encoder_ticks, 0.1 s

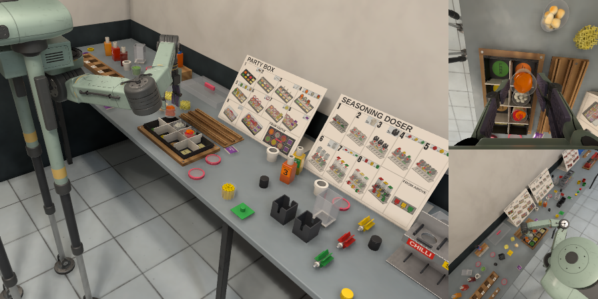R joints 79 99 -77 126 -75 95 -46, 590 -95 111, 0 0 -100, 100 8 0, 51. Torso joints 613. Base. Camera -194 -1243 819, 58 60 -55, 75 -66 7
2946,3171,1173,3480,1193,3131,1525,51,613,0,0,2048

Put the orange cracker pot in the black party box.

2948,3153,1139,3493,1159,3112,1529,48,613,0,0,2048
